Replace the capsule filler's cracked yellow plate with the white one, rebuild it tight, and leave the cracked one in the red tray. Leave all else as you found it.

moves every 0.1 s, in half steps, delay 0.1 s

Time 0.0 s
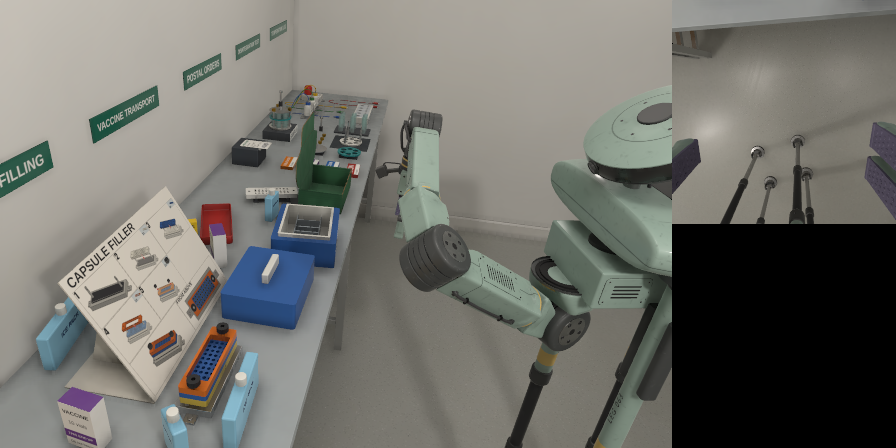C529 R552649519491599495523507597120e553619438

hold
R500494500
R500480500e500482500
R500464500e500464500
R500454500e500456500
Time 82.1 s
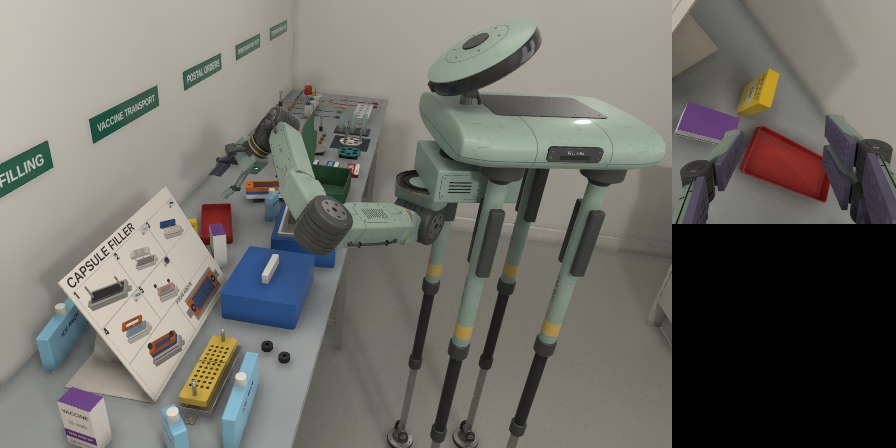C529 R436648560434574512452446569063e508627472

R494502366492478500500
R498504366492478498500
R502508368492480492500e570502457
R504512366493480488500e569498465
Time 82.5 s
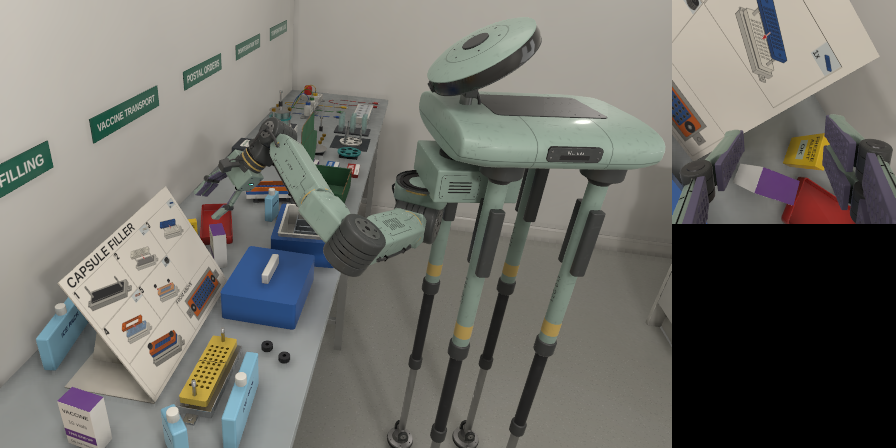C529 R435649530435576497440451564063e524630461

R508514366497480482500e559504471
R512516367499480476500
R516520369503480470500
R520522369504480464500
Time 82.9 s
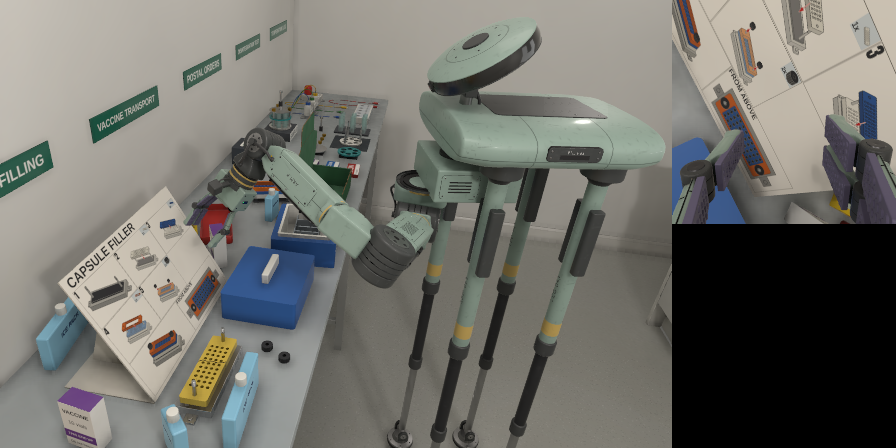C529 R438653500450586489424463554063e536631455

R523522373506482464500
R525522375509482466500
R527524375511482466500
R527526381513482467500e508480504
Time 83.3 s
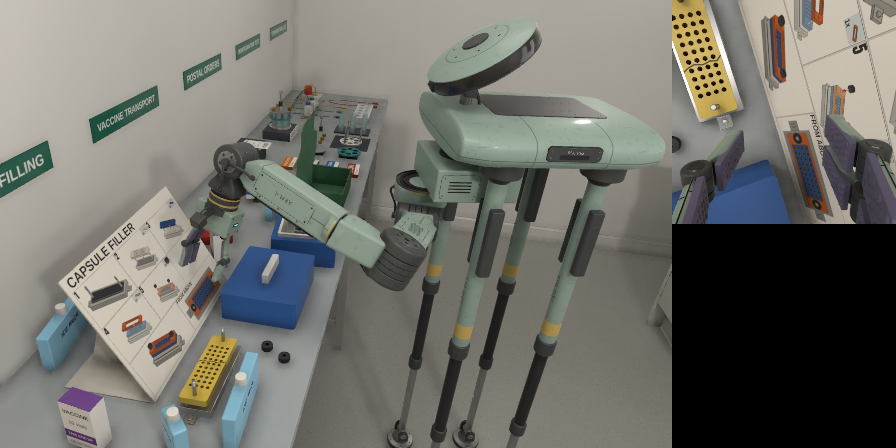C529 R444658472477597491410482540063e539631454

R527532387513482471500
R528540395513482473500e494492504
R522566417509482478500e494500502
R514584445505482486500e498518496
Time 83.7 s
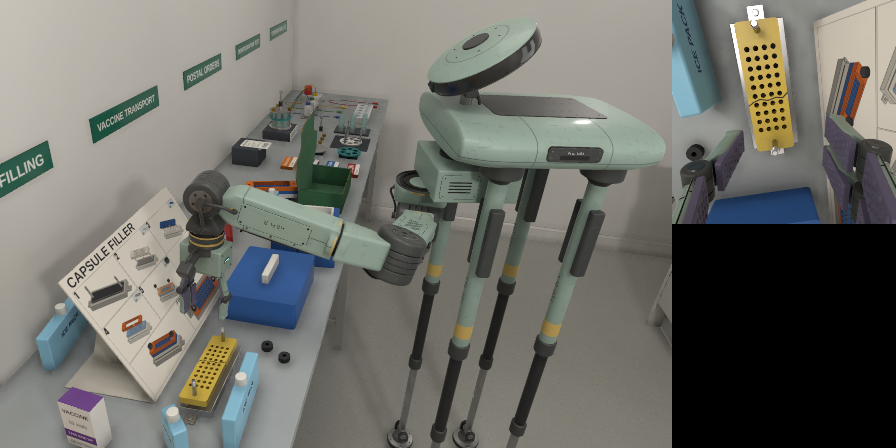C529 R450668450497600499404498527063e539629455

R507594474502484494500e503540488
R502592492500488498500
R500576500498492500500
R500556502
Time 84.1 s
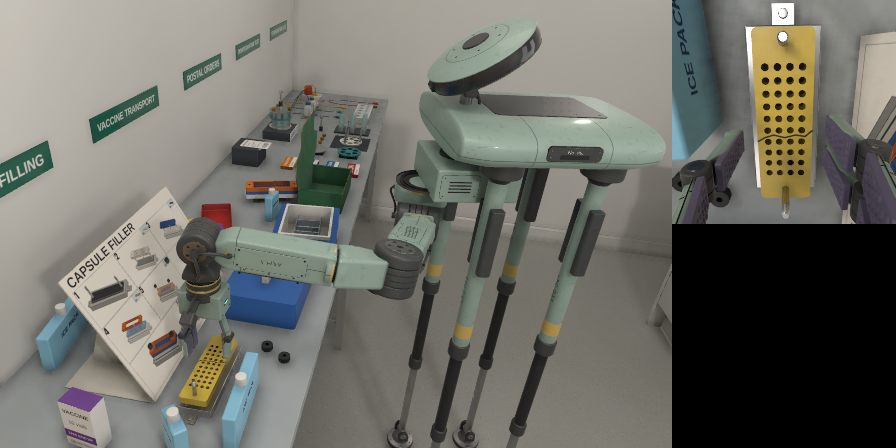C529 R451687447501600500402501517064e540637453

R500542500500498500500
R500534500500498500484
R500518500
R500506500
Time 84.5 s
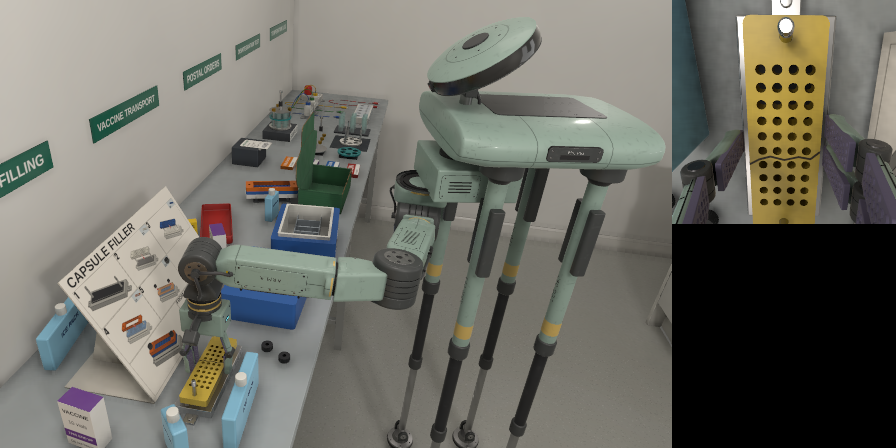C529 R451694447501600500401501516058e540640452

hold
hold
hold
hold
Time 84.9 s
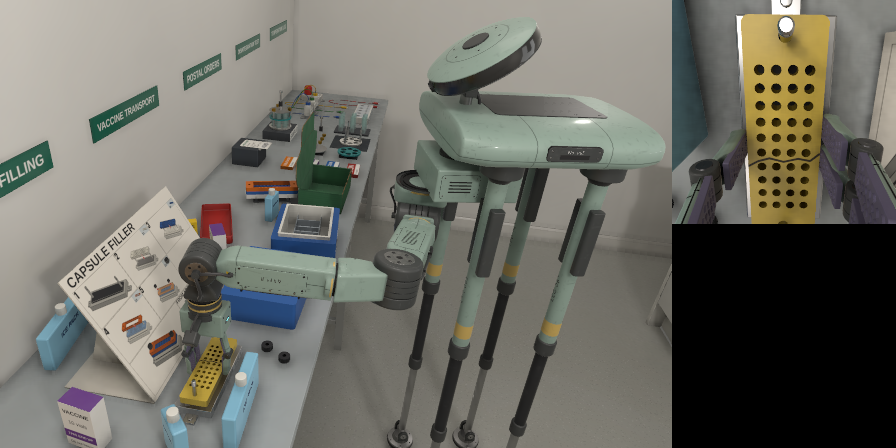C529 R451694447501600500401501516055e540640452

hold
R500480500
R500458500
R500446500
R500446502
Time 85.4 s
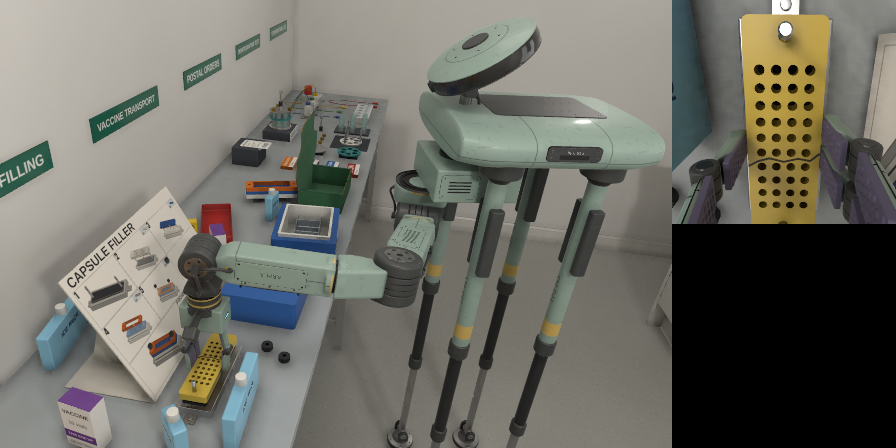C529 R451689447501600500401501516055e540637453

R500444502
R500440506
R505428530500498500500
R513422560500496500500
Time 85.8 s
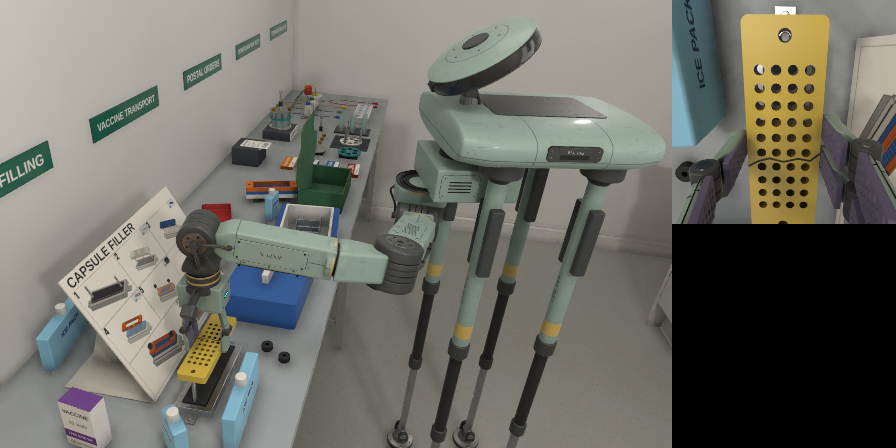C529 R451676448501600500401501516055e539630454

R518450595500494500500
R521482621502492500500
R520500629502492500500
R516500633502492500500
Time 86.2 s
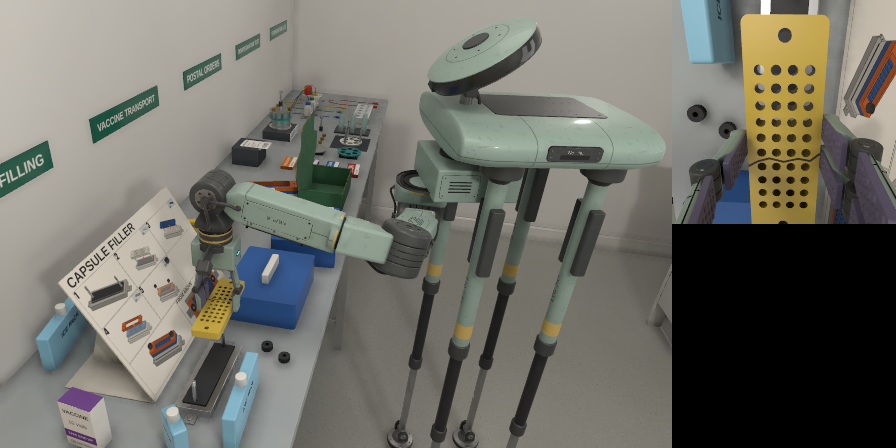C529 R455667470500600499401500511055e542624456

R512500636502492498500e475488513
R506500636502492498500e461488518
R500500632502492500500
R496500638502492500500
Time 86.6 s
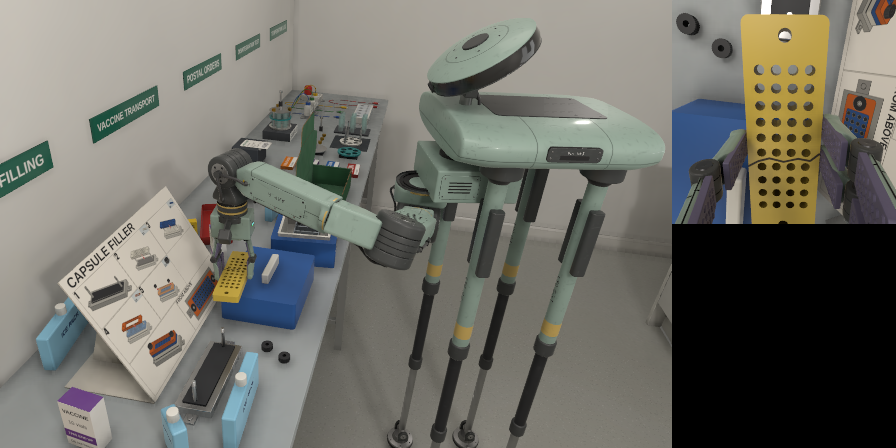C529 R457667499500600499400500505055e534620460

R490500637502492500500
R484500635500492500500
R480500633502492500500e414496556
R474500633502492500500e404518560
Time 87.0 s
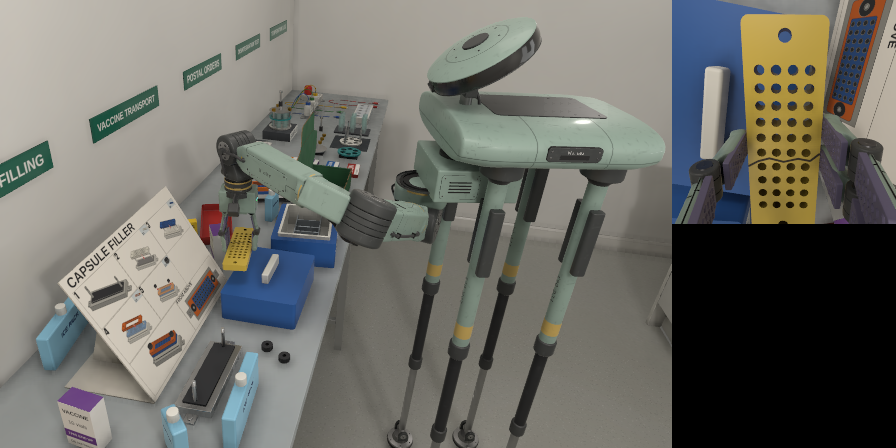C529 R454667529501600499400501499055e518616470

R468500633502492500500e405512574
R463500628500492502500e417496584
R457498626500492502500
R451500626500492502500
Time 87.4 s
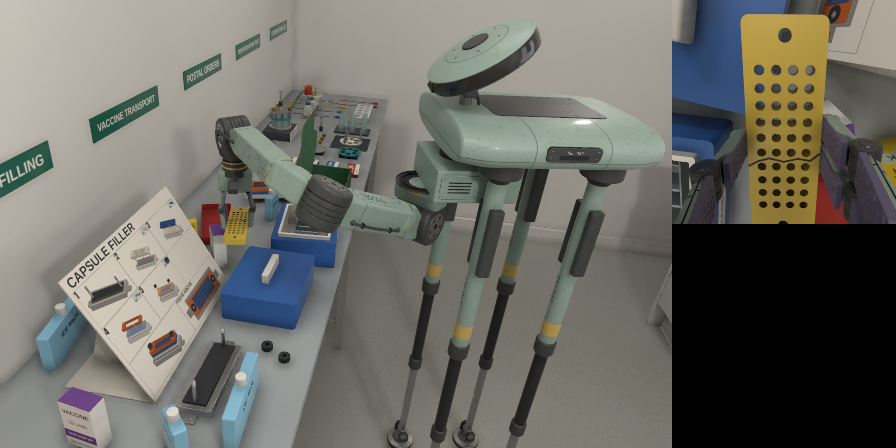C529 R447667558501600499400501492055e498616489

R447500622502492502500
R443500621502492502500
R441498615502492502500
R439502611500492502500
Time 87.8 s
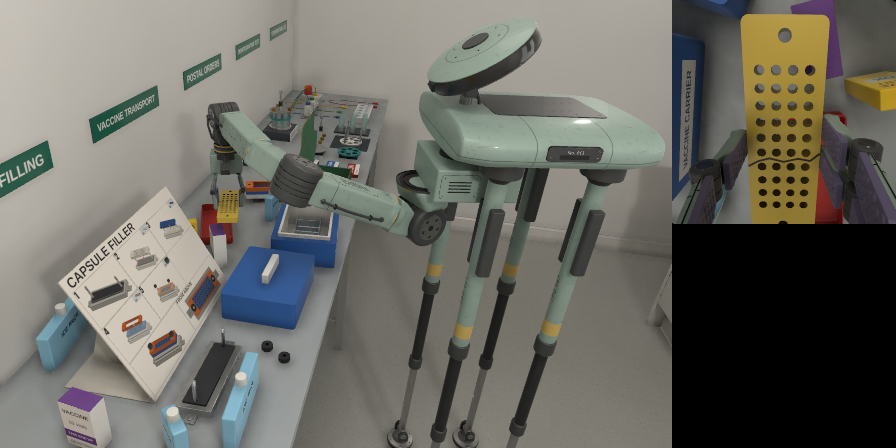C529 R435667585502600500401501486055e485617515

R440518601500492504500
R444538588500494504500
R461566560502496502500
R477588529502498502500
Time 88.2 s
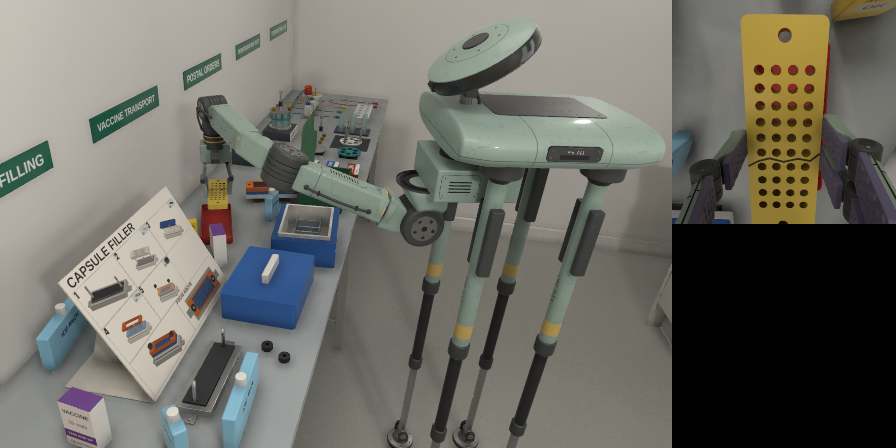C529 R423673606501600499402501481055e479624538

R488584507
R496564498
R500536498
R500510498
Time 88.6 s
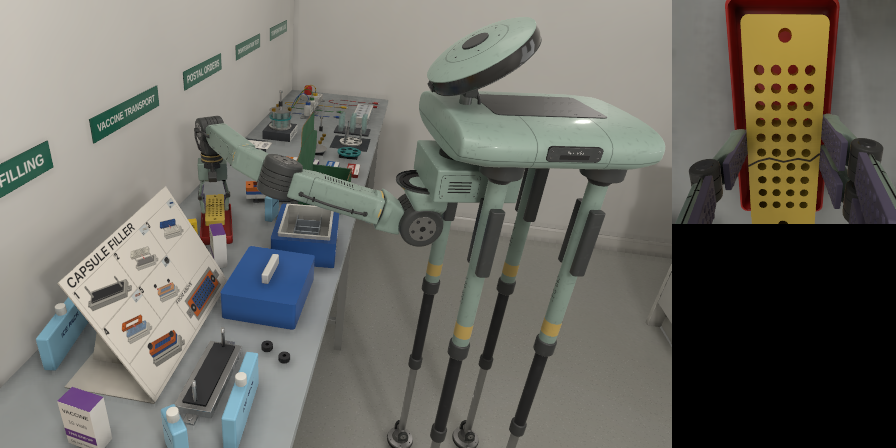C529 R422689608500600500402500480055e477630537

hold
hold
R502514496
R506528494
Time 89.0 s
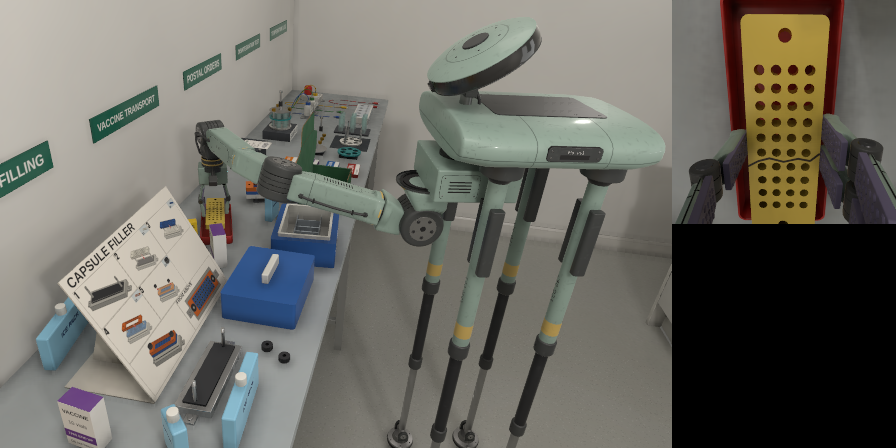C529 R422691608500600500402500480055e477630536

R504536496
R502534498
R500528500
R498518500
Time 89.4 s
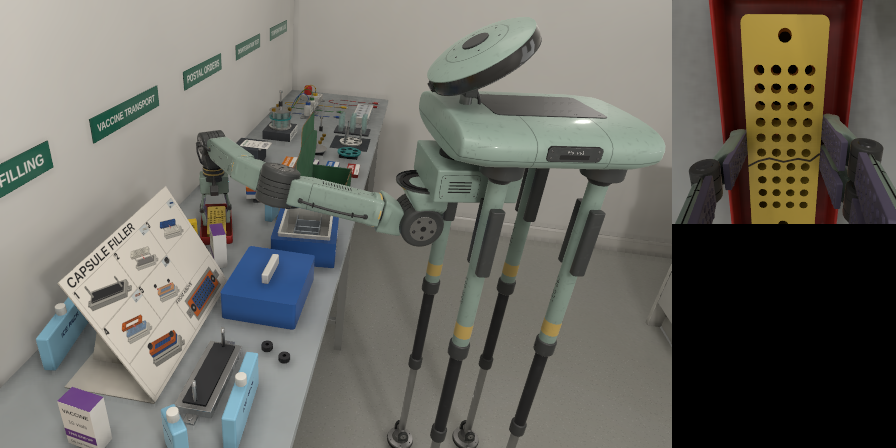C529 R422698607500600500402500480055e477634535

R500508500
R500502500500498500510
R500502500500498500508
hold
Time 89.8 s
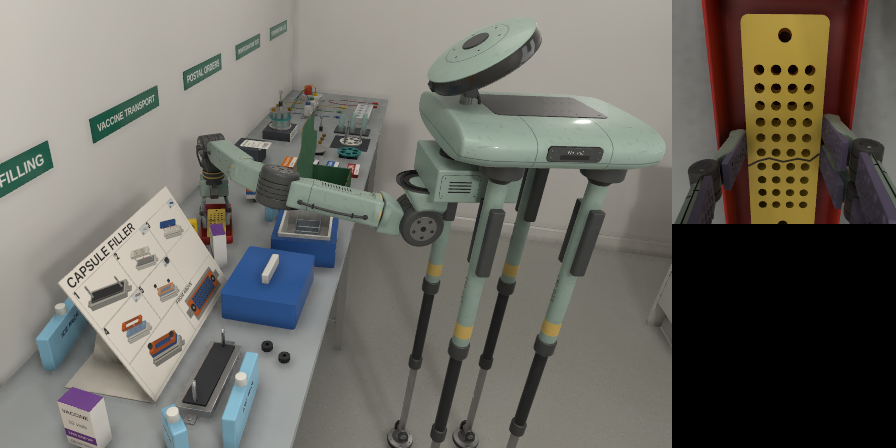C529 R422699607500600500402500480062e476634535

hold
hold
hold
R500472500
R500442500500504500500
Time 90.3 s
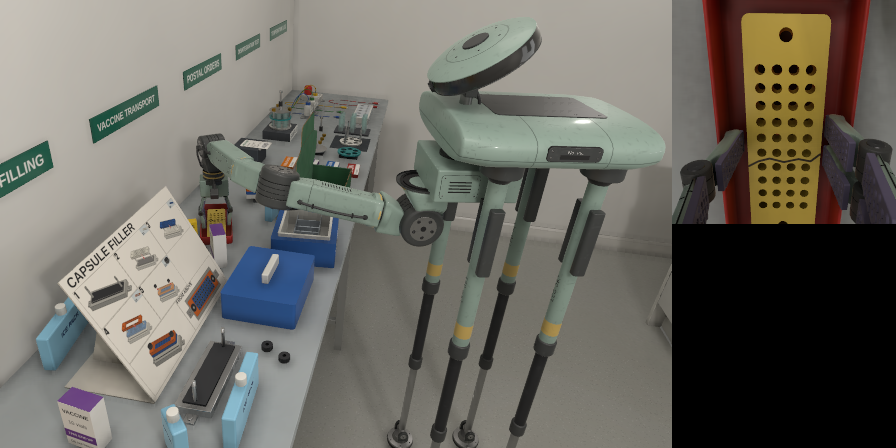C529 R422698607501600500402501480063e477633535

R500418500500514500500
R500408502500528500500
R500394504500540500500
R501390514498548500500
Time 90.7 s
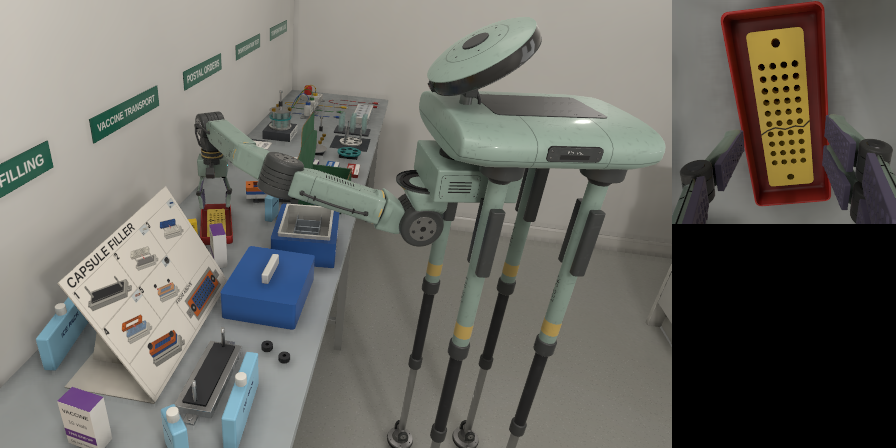C529 R422677607500600500400500500064e479625537

R504414550498552500500
R508444590500556500500
R519478613500554500500
R531496621500552500500
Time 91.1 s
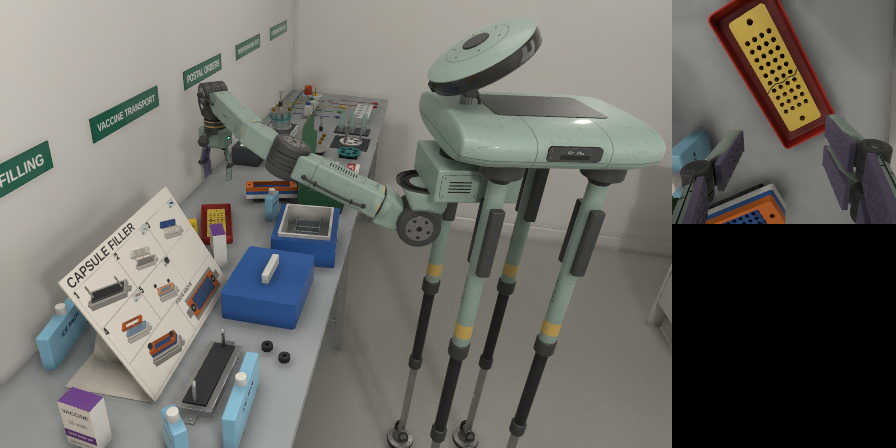C529 R424663624501600500408501539064e482622557

R549502622500552502500
R563502611500550502500
R578502597500550502500
R594502588500550500500
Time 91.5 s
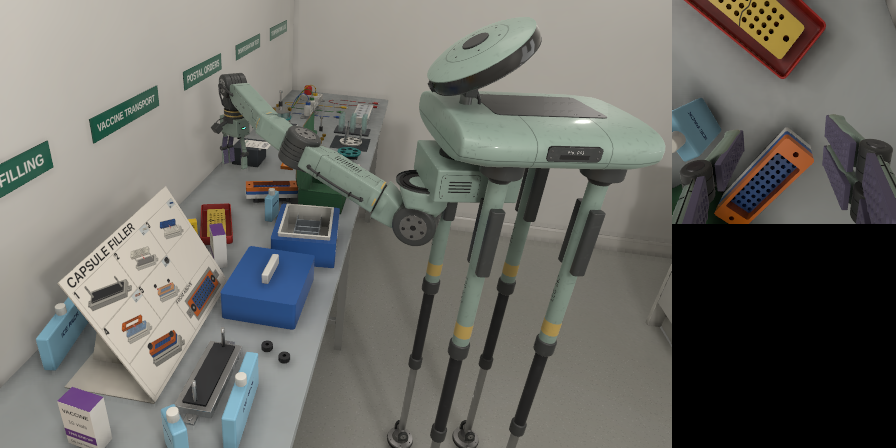C529 R438663648500600500430501571064e489624577

R603502574500550500500
R603510558502550500500
R576544537502550500500
R541578518500548500500
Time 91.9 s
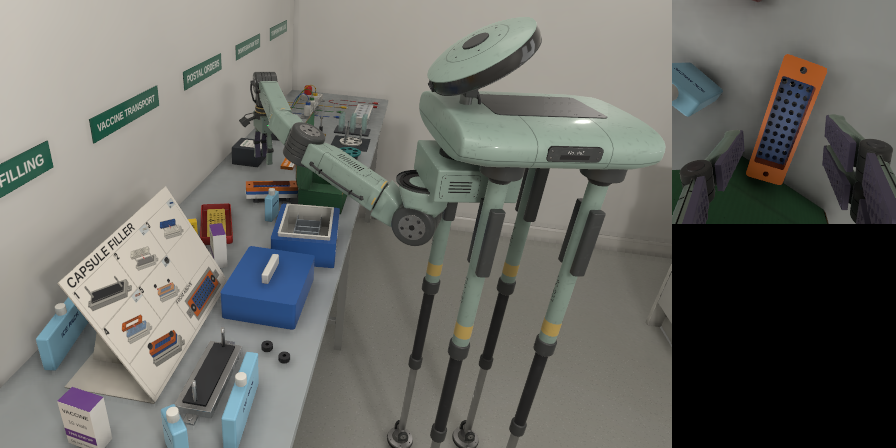C529 R459668661500600500462500593064e489624578

R512586505500538498500
R504572500502528498500
R502538498502514498500
R500512498500504500500
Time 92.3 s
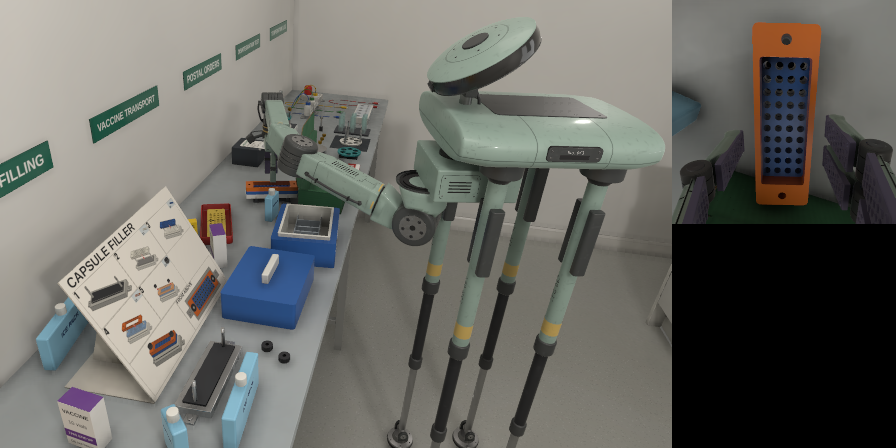C529 R460682662500600500483500599064e486630576

R498500500
R500500500500500500500
R500504500
R498520500
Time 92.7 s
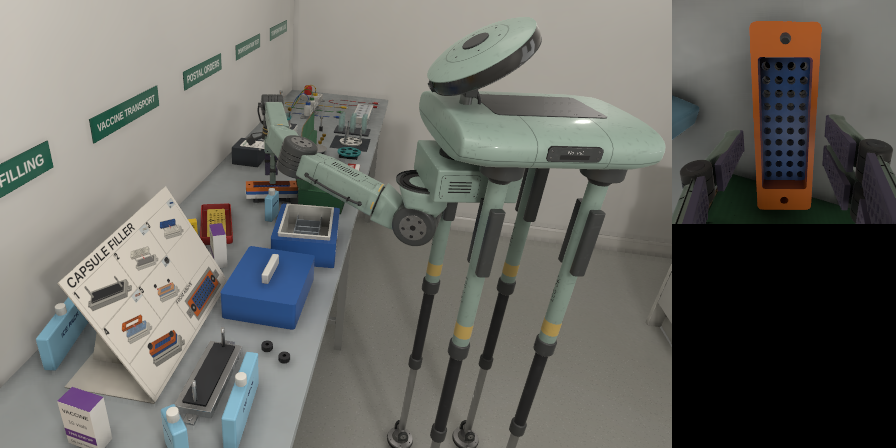C529 R460683662500600500484500599064e486631576

R498540500
R498548500
R500548500
R500538500
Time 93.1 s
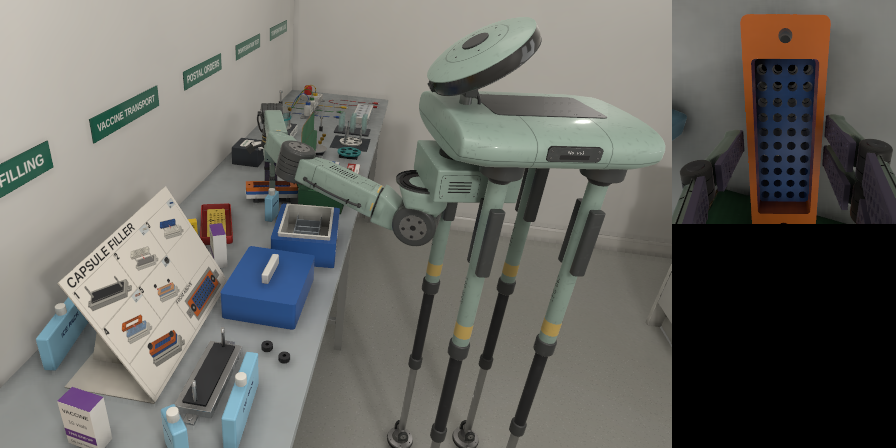C529 R460692662500600500484500599064e484635575

R500528500
R500514500
hold
R500500500
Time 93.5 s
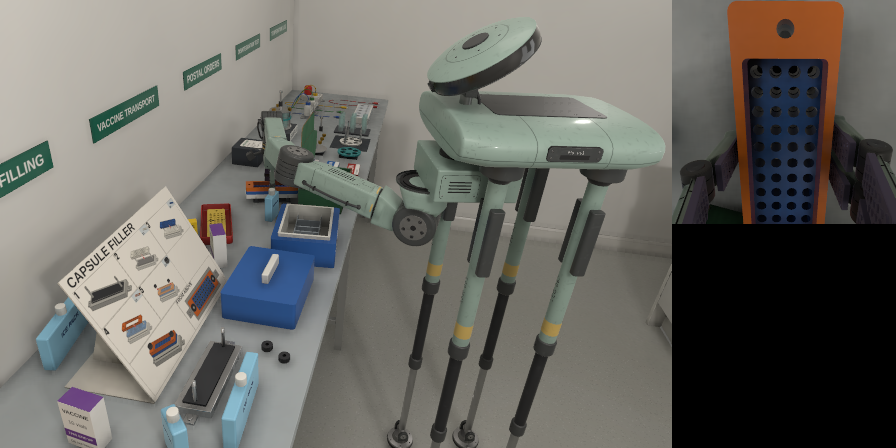C529 R460696662500600500484500599064e484637575

R500500500500500500481
hold
hold
hold
hold
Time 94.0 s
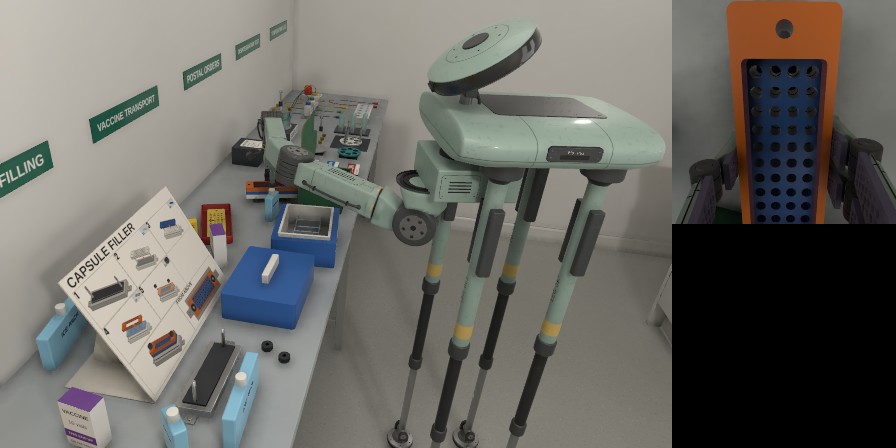C529 R460696662500600500484500599055e484637575

hold
hold
hold
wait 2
R498494500
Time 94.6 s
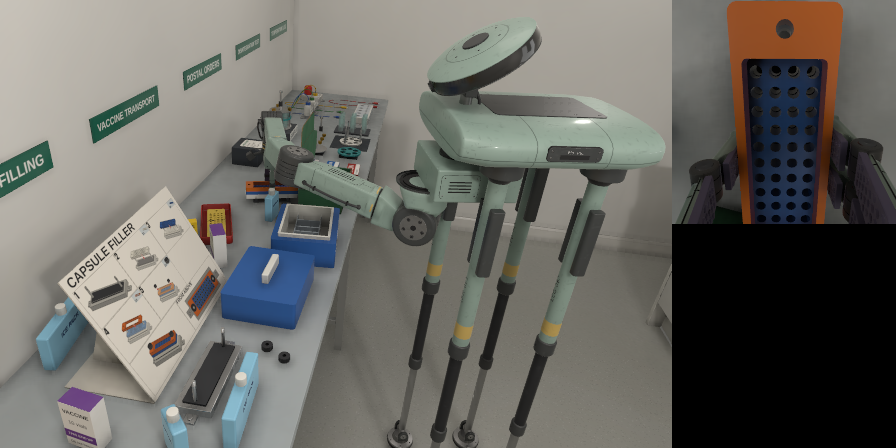C529 R460696662500600500484500599055e484637575

R494486500
R488474499
R484462497
R478448497
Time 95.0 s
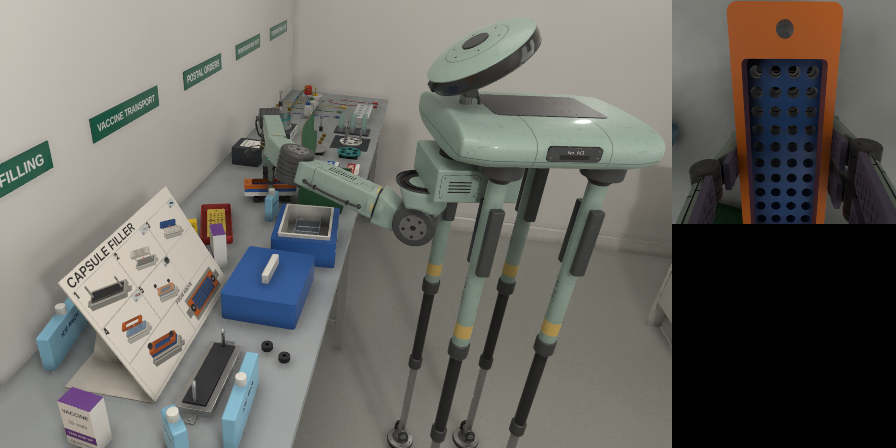C529 R457692662500600500484500599055e484635576

R476436497
R474430491
R473424485
R477428473500496500500
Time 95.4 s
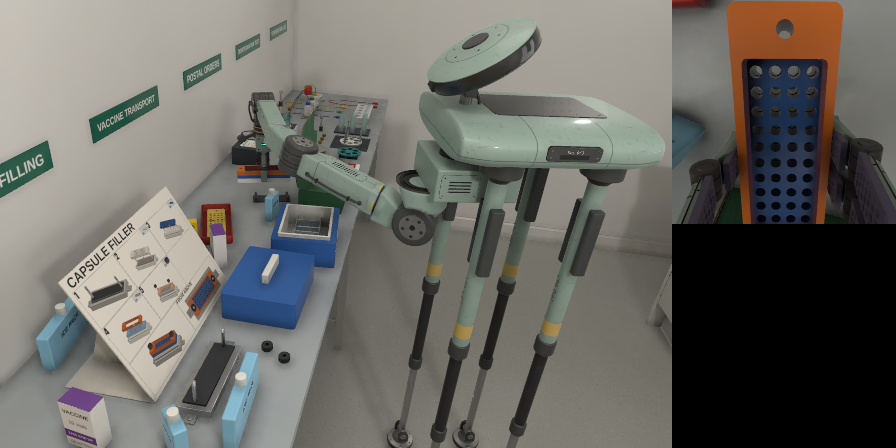C529 R452677660500600500484500599055e487629578

R478434457500492500500
R479448435500490500500
R482458417500488500500
R488474402500484500500
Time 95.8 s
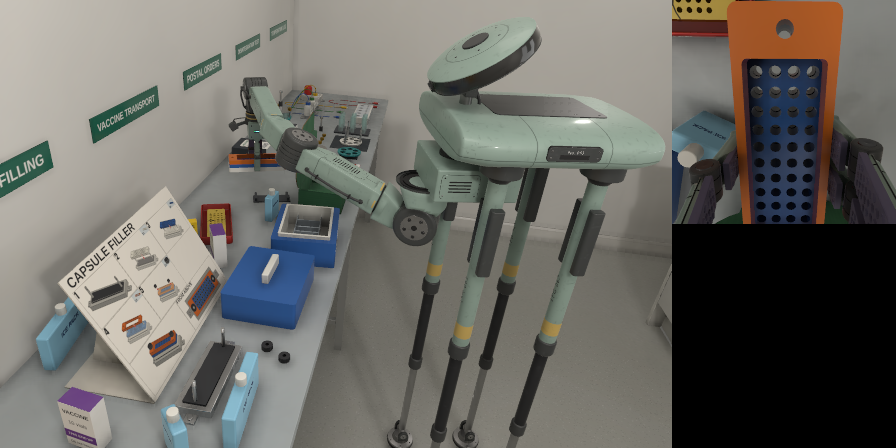C529 R447665646500600500476500597055e484622566

R491486390500480498500
R495494382500480498500
R499498376498480498500
R505498380498480498500
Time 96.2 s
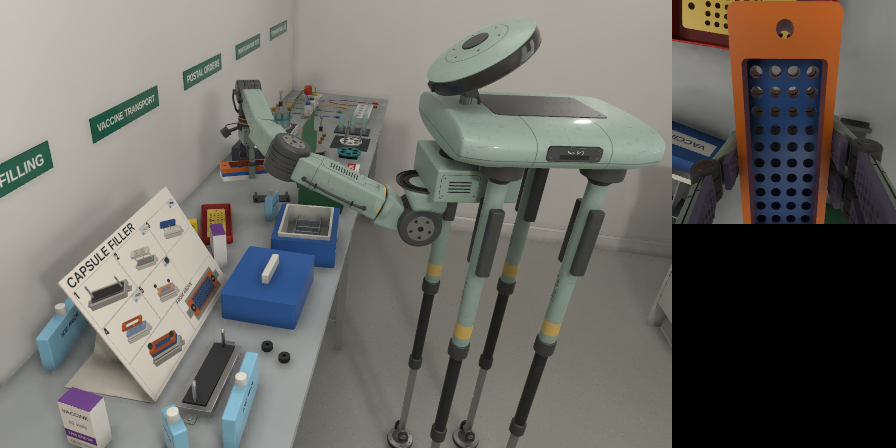C529 R446663621500600500462499593055e481618539

R511498379498480498500
R515498381500480498500
R517500381500480498500
R521500381498480498500
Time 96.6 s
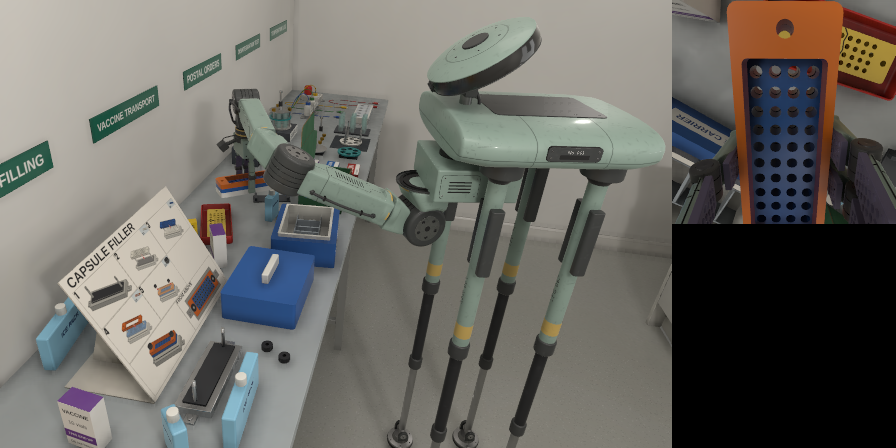C529 R449663595500600500449500586055e486616513

R523498379498480498500e546500394
R523498381500480500500e550504398
R521498381500480500500
R521498381500480498500
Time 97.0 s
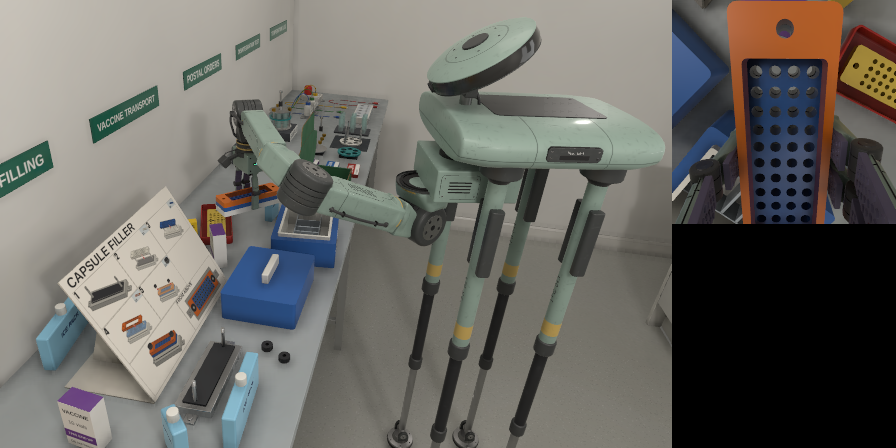C529 R454663568499600500436499577055e498615490

R519498383500480498500
R517500379500478498500
R513498381500480498500
R509498382498480498500e569516439
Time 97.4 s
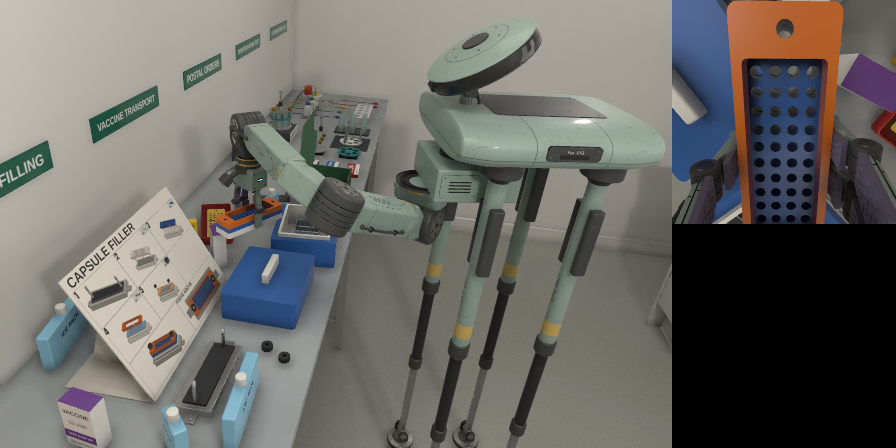C529 R458663543500600501425500566055e514617473

R505498378498480500500
R503498380500480500500
R499498380500480500500
R495498382498480500500
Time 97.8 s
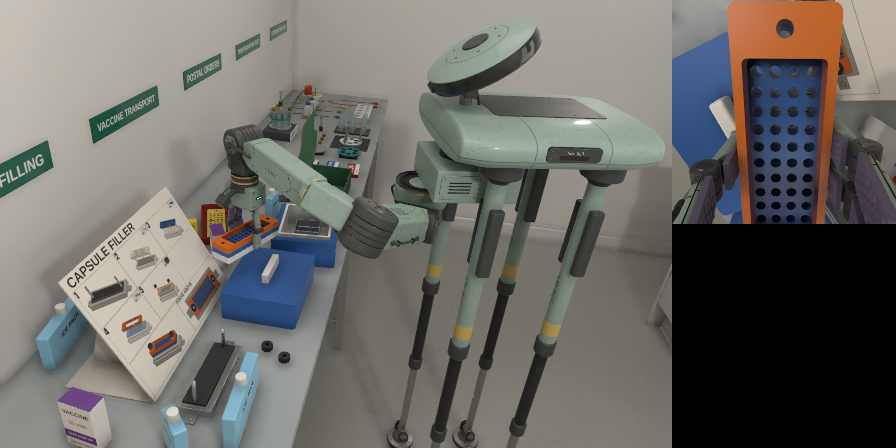C529 R459663516500600501416500554055e529620462

R493500380498480500500
R489498380498480500500
R487498382500480500500e527514485
R485498383500480500500e519514487
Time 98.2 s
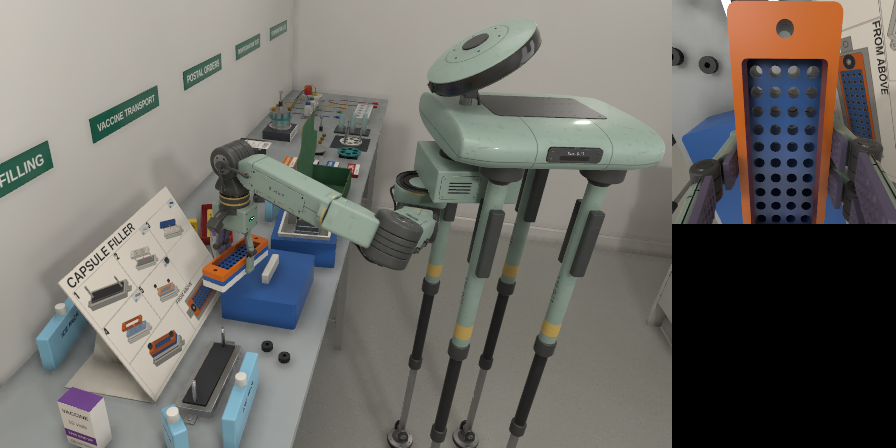C529 R457663489500600501408500540055e538623457

R483500381498480500500e514510491
R483500385498480500500
R481504385498480500500
R482514399498484502500
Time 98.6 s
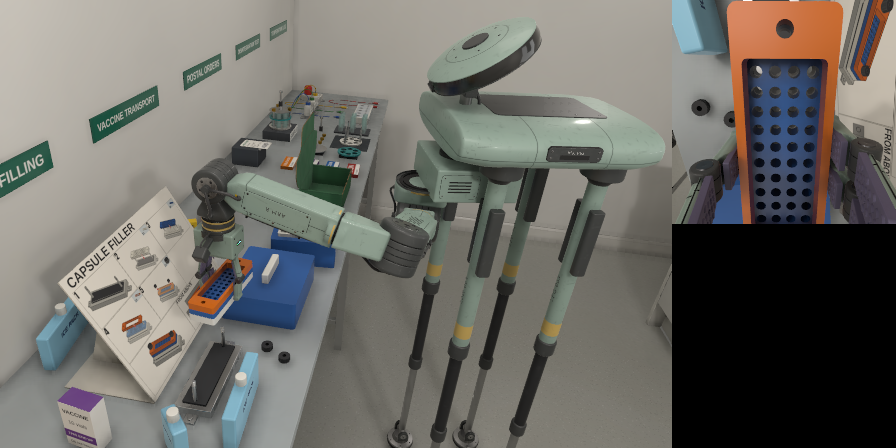C529 R453664463501600501403501526055e540625456

R484526415498486502500
R489538436498488500500
R492546454498492500500
R493548474
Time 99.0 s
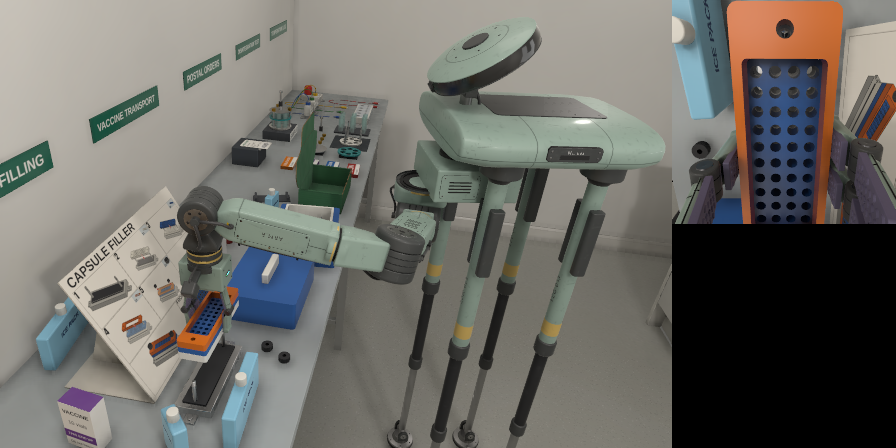C529 R451672448501600500401501517055e539630455

R496542490
R498530498
R500520500500498500500
R500510502
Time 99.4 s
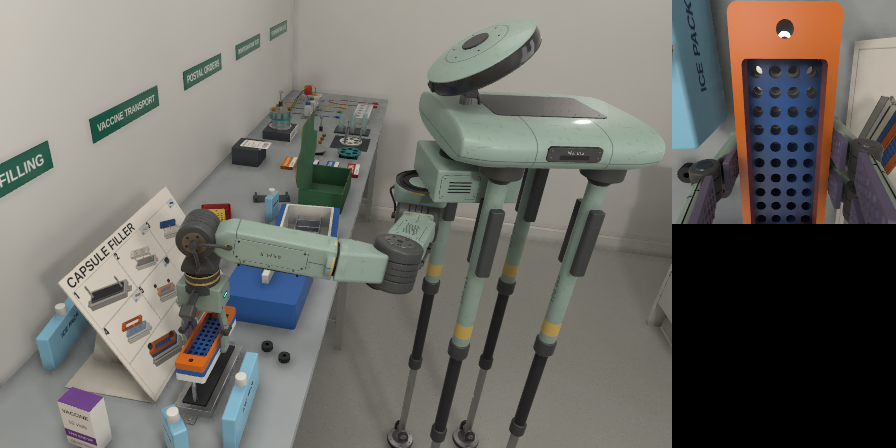C529 R450680446501600500401501516055e539633454

hold
hold
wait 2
R500500500
R500502500
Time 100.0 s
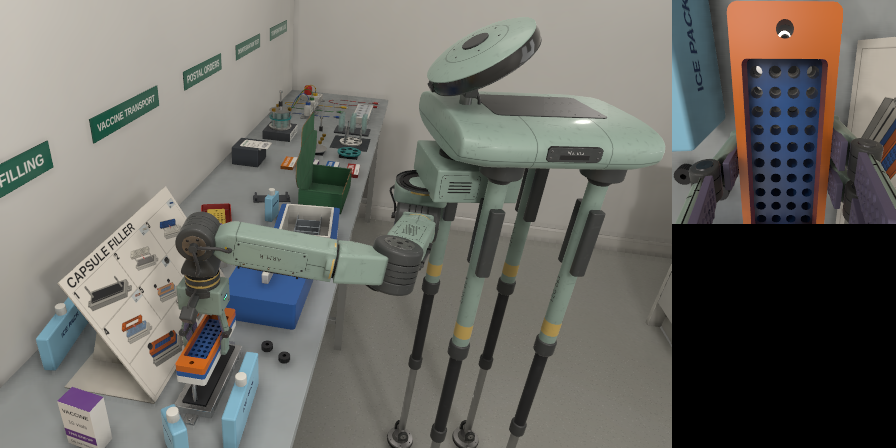C529 R450681446501600500401501516055e539634454

R502504500
R502506500
R500508500
R500506500
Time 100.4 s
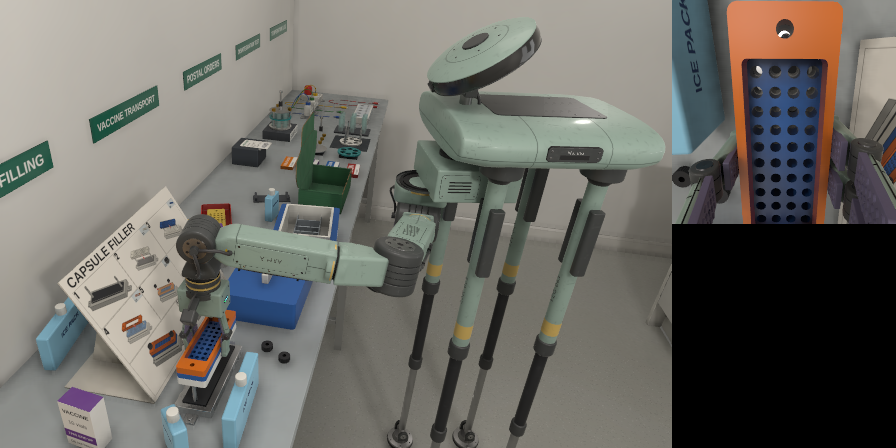C529 R450682446501600500401501516055e539634453

R500504500
hold
hold
hold
R500512500
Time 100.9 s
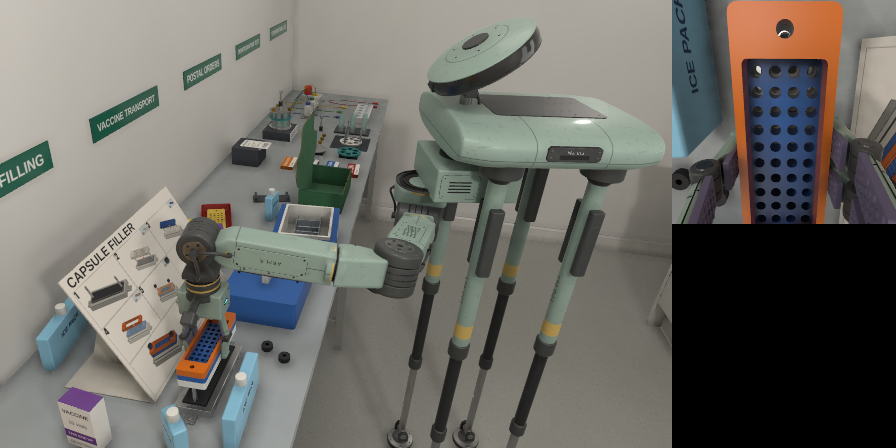C529 R450683446501600500401501516055e539635453

R500526498
R500530498
R500526498
R500526498
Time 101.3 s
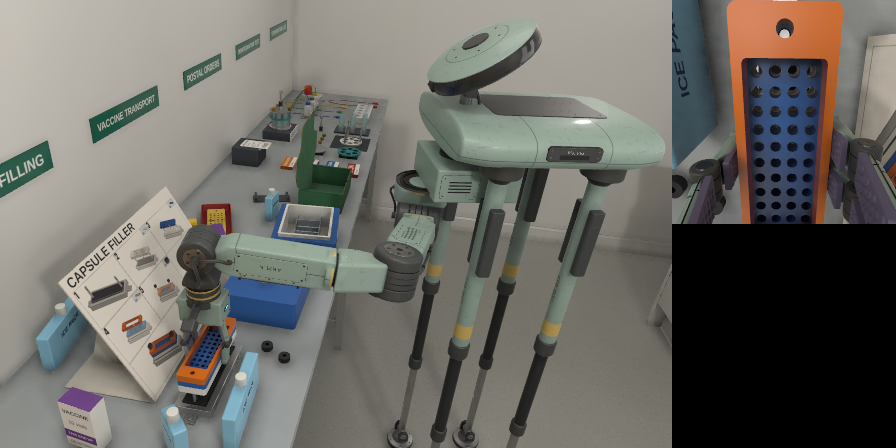C529 R450688446501600500401501516055e540638453

R500526498
R502524498
R502518498
R500508500
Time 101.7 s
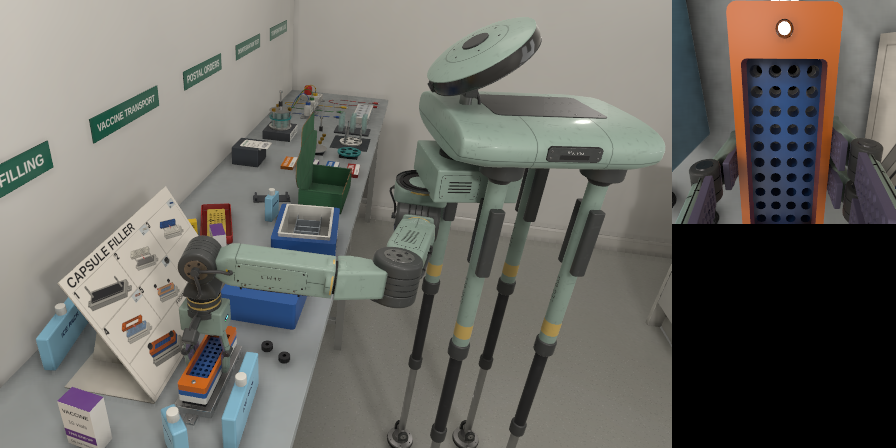C529 R450694446501600500401500516055e540640452

hold
hold
R500500498500500500510
R500500498500500500508
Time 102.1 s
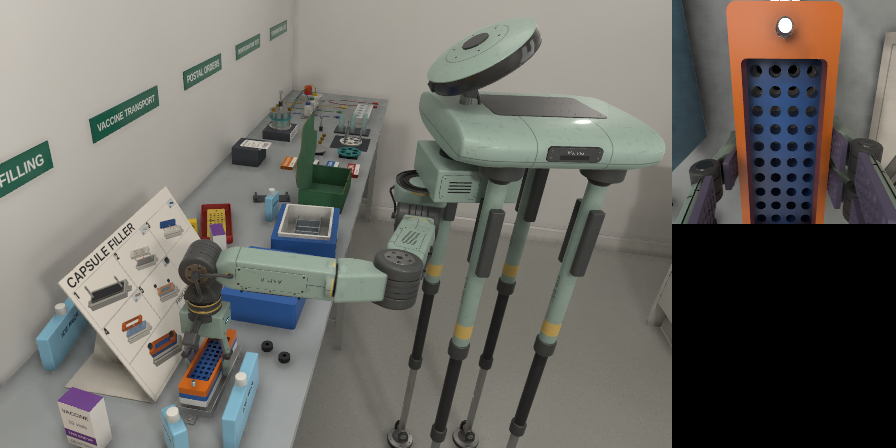C529 R450695446500600500401500516056e540640452

hold
R500502502
R500484502
R500454500
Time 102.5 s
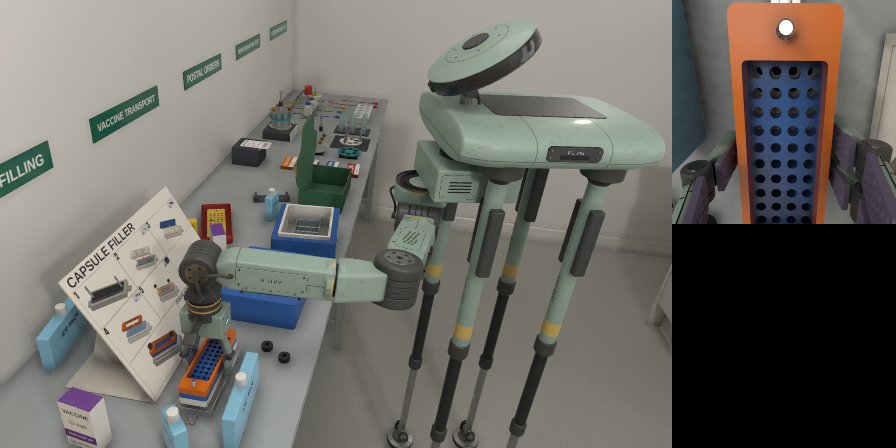C529 R450694446500600500401500516064e540640452

R500428500500508500500
R502414502500522500500
R515418513500548500500
R535434535500578500500e528480497
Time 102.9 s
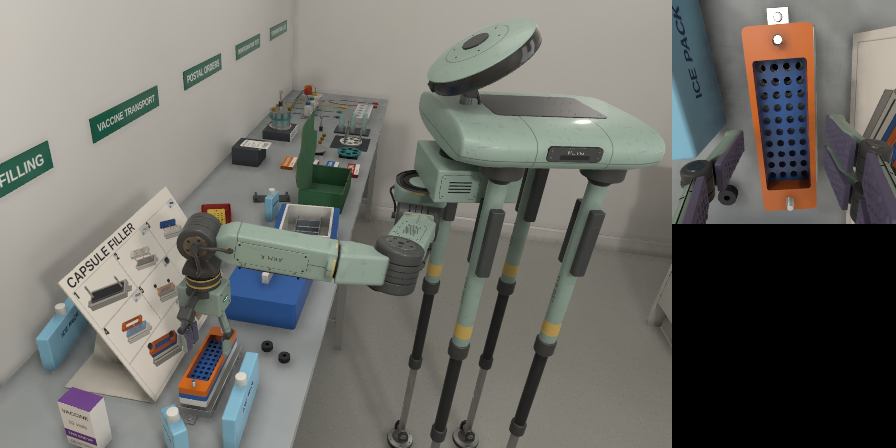C529 R452677448500600500406500534064e540632454

R558454554500598500478e556474494
R575482569500600500500e574476491
R585500578500600498500
R583510579502600498500e574496493
